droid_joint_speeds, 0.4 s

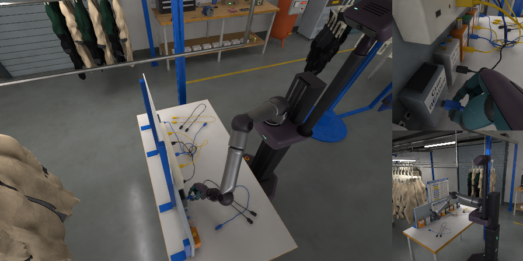R joints -21 77 29 62 93 -76 2, 671 224 58, 60 -1 -80, -1 -100 0, 3, tips 14 34 124, 16 59 126, 7 45 62, -10 42 56, -22 42 51. Torso joints 764. Base. Camera 792 602 1087, -23 -61 -76, -94 34 1

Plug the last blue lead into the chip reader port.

[0.00, -0.01, 0.00, 0.04, 0.00, -0.01, 0.03, 1.00, 0.004, 0.000, 0.000, 0.000, 0.000, 0.000, 0.000, 0.000, 0.000, 0.001, 0.003, -0.002, 0.000, 0.000, 0.000, 0.000, 0.000, 0.000, 0.000]
